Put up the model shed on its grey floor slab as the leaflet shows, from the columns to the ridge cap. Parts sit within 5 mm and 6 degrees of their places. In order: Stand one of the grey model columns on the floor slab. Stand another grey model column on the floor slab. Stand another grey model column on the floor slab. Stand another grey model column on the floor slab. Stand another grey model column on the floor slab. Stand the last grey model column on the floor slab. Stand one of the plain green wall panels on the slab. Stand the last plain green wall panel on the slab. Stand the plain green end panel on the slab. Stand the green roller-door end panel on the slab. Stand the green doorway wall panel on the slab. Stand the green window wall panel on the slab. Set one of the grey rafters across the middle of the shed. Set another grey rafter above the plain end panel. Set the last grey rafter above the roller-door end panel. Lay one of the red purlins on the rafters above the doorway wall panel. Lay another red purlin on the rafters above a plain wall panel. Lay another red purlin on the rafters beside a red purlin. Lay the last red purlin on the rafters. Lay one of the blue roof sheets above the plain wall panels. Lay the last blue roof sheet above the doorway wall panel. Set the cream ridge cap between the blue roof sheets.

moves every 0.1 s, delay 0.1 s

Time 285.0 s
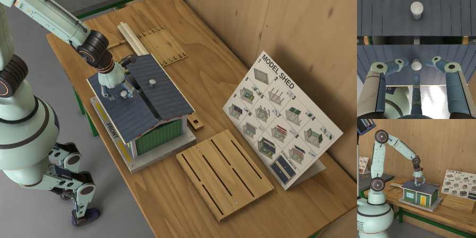C554 R449752462523597512501512401040t500473646i524514646m475514647e365645472

R500481517499498500500t500504499i494497499m506496498
R501487527498494500500t500500501i500500501m500500501
R502493535497489500500t500505498i495497498m506497498
R501499538496485500500t500498501i503501501m498501501
R501503537496483500500
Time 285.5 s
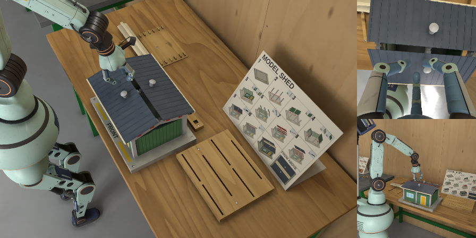C554 R449745475522597511513508401026t500479645i518511645m482510645e360644473

R501504536496483500500m496502502
R502504535497483500500
R501504535497483500500
R501505534497483501500
R501504535497483501500
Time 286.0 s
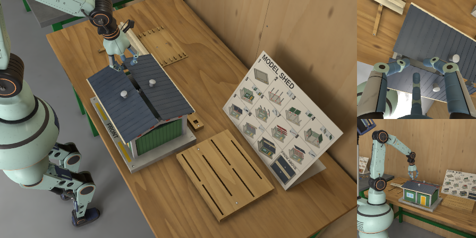C554 R450748494518598509544500410034t500475647i522512646m479512647e363644473

R501504535497483500500
R501504535497483500500
R501505535497484501500
R501505535497483501500
R502504534497483500500
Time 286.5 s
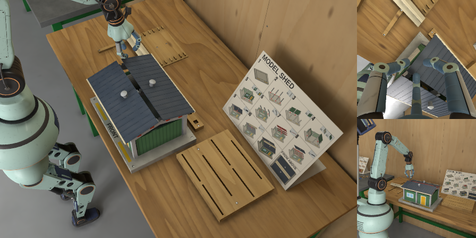C554 R450750513514599508570495429034t500475647i522512646m479512647e371646477

R501504534497483500500
R501504535498483501500
R501504535498483501500
R501505535498483501500
R501505535498483501500
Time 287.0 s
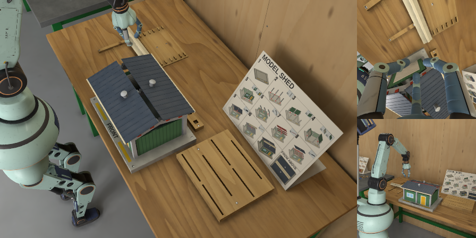C554 R450752532511599506589493455034t500475647i522512646m478512647e379650485

R501504536498483501500
R501504535498483501500
R501505534498483501500
R502505535498483501500
R501505535498483501500
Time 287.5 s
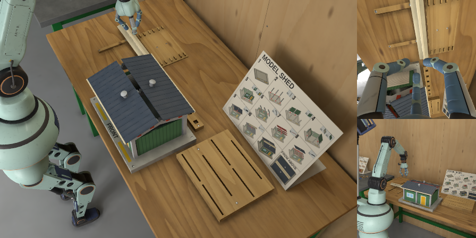C554 R451755551507600504599493486034t500475647i522512646m478512647e387655495

R501507534499483502500
R501510534499483502500
R501516531499483501500
R501522526499483501500
R501527520499483502500
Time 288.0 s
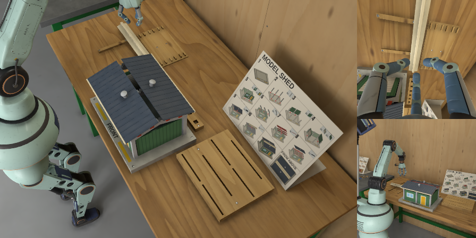C554 R451761569504600502598496518034t500475647i522512646m478512647e393664507

R501531513499483502500
R500535507499483501500
R500539503499484501500
R500538501500488501500
R501534500500494501500
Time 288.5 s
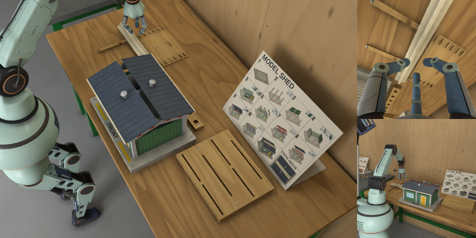C554 R451779574500600500588500547034t500475647i522512646m478512647e400675516

R500527499500497500500
R500518499
R499509500
hold
R500501500
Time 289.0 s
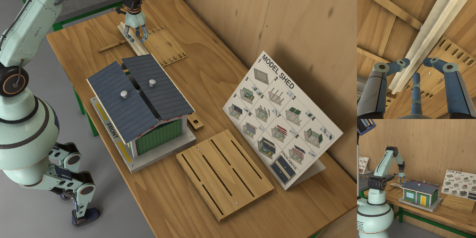C554 R451790574499600500586500551034t500475647i522512646m478512647e403680519

hold
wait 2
R501504502
R502510503
R502516502500501500500
R501518501
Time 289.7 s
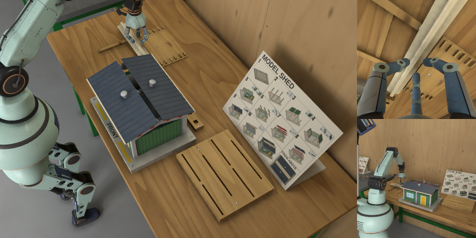C554 R452792574500600500586500551034t500475647i522512646m478512647e404681520

R500514500
R500509500
R500505500
hold
Rt500505500i496498500m504498500
